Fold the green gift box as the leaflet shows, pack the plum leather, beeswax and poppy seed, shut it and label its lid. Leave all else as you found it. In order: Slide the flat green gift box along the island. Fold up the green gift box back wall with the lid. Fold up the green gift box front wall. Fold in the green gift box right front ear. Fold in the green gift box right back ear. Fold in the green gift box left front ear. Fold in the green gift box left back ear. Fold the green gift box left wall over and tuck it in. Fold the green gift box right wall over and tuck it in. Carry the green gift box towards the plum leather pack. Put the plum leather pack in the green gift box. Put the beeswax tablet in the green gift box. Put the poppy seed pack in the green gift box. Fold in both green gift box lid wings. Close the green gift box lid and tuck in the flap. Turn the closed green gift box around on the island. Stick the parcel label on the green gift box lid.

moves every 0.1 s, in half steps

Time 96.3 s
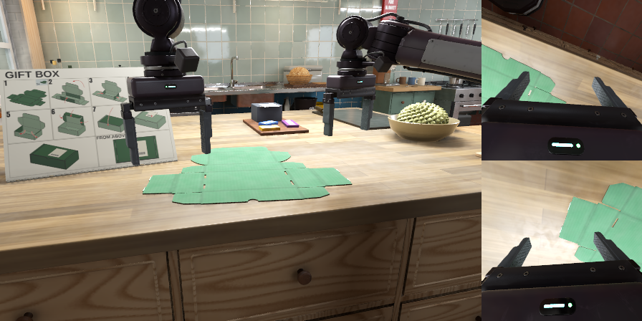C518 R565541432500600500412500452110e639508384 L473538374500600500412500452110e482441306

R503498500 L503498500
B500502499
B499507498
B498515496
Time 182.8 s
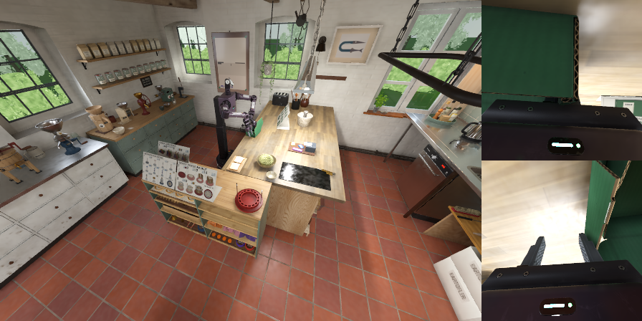C540 R531785727530594483550500586058e453696700 L567801790560573467548500588009e548715880

R526476543
R529482551502500498500
R532492556511500489500
R530504554522500478500
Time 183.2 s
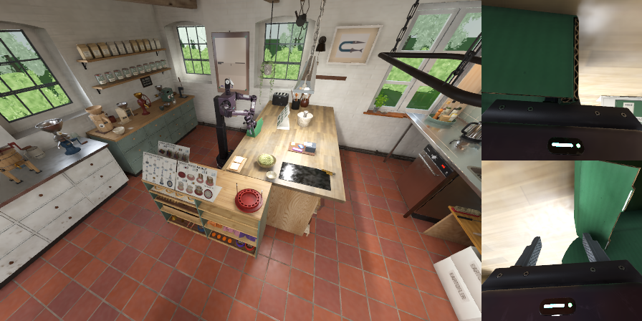C540 R538782737533593486549495587072e461694702 L567801790560573467548500588009e548715880

R522514539527502473500
R513520528527502471500
R510524521523504470500
R510526521521504472489
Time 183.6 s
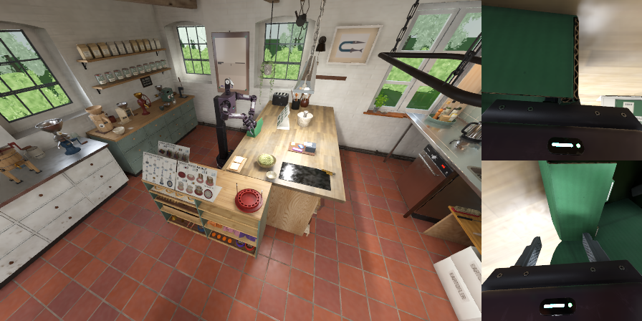C540 R541785743550587501548471583072e449700700 L567801790560573467548499588009e548715880

R510524521516502478500
R508524519508502485480
R506520515495504491500
R503520510482506496484
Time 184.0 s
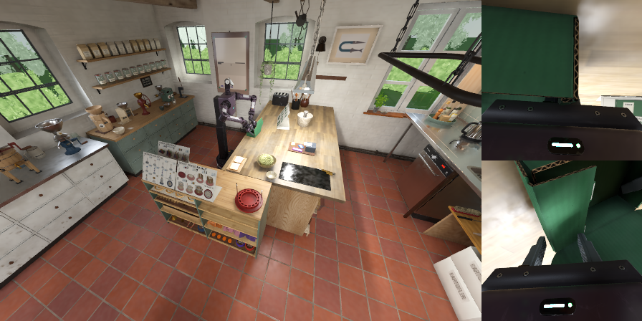C540 R543790747562578507545457579055e446704699 L567801790560573467548500588009e548715880

R501520506474506499500
R499522506470504501493
R500524502466504502500
R500528504463502504490
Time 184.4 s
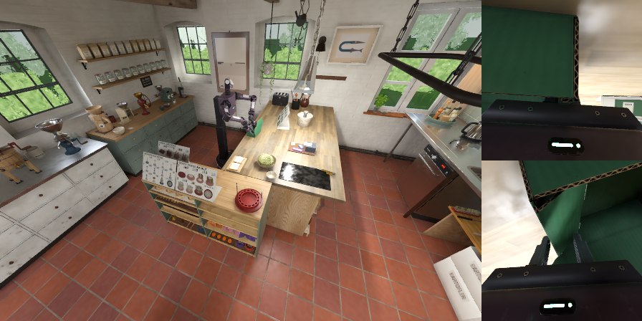C540 R543794747563576484548477584040e458705701 L567801790560573467548500588009e548715880

R500528502461502504490e572534520
R499526506464500502490e562544525
R500520504478500502500
R499516506
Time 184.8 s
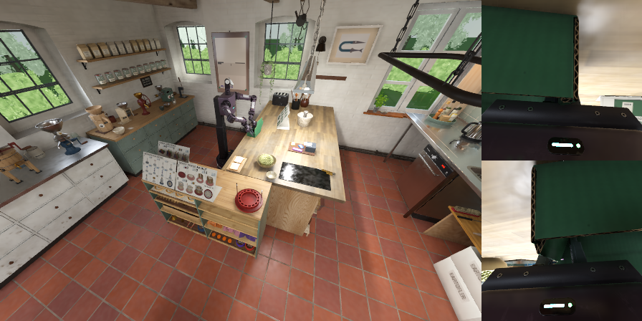C540 R542797746562570464550500587025e469712705 L567801791560573468548499588009e548715880

R498514504
R496510500502500502490
R494506495
R494504495500500502490
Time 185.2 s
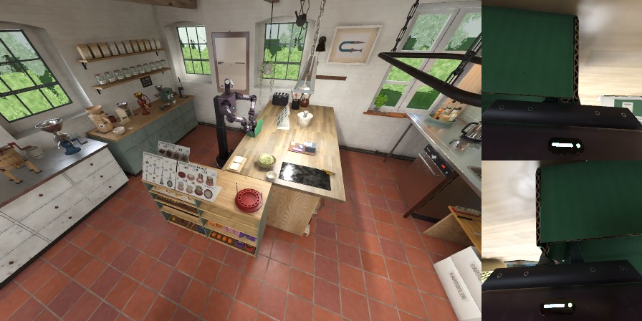C540 R542798746562570466549499587020e468711704 L567801791560573467548500588009e548715880

R495502493500500502490
R494500495500502502491
R496500496498502502492
R498500496498500502493
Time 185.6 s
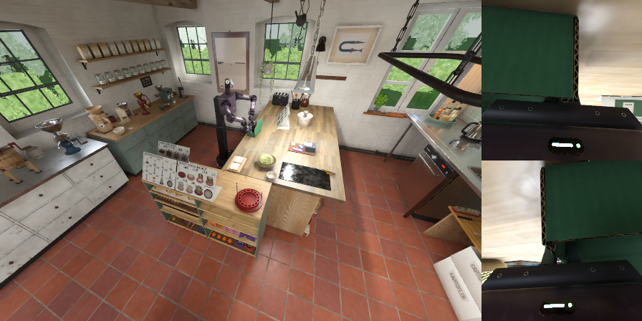C540 R541798745562571466549499587014e467710704 L567801791560573467548500588009e548714880

R498500496500500500493
R498500498500502500493
hold
R500500498
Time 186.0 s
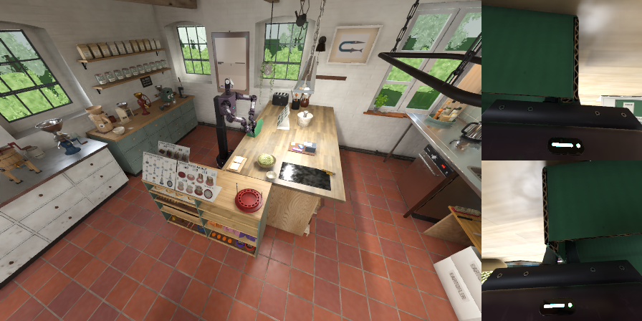C540 R541798745562571466549499587011e467710703 L567801791560573467548500588009e548714880

hold
hold
R500502496
hold
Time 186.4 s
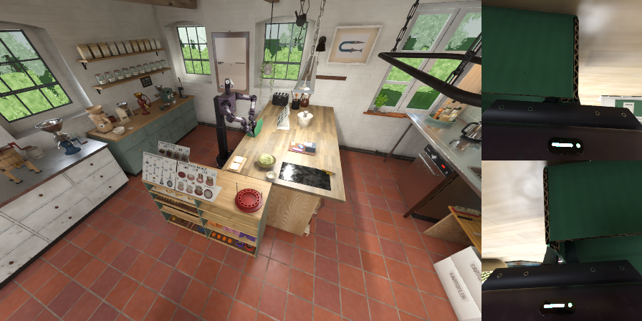C540 R541798745562571466549499587010e467710703 L567801791560573467548500588009e548714880

hold
R502500496
hold
hold
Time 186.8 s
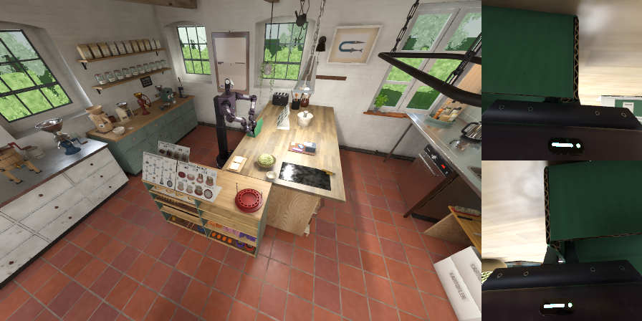C540 R541798745562571466549499587009e467710703 L567801791560573467548500588009e548714880

R500500498498502500495
hold
hold
hold
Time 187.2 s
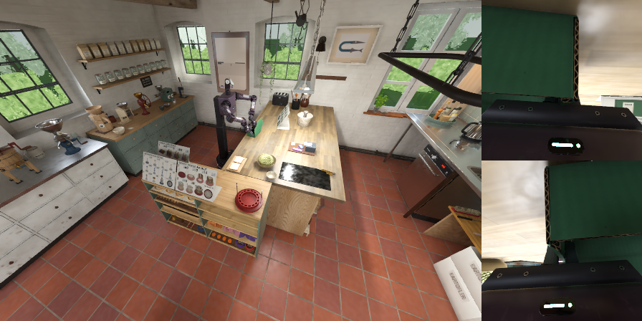C540 R541798745562571466549500587009e467710703 L567801791560573467548500588009e548714880

hold
hold
hold
R502504498500502498508 L500516498497500494508
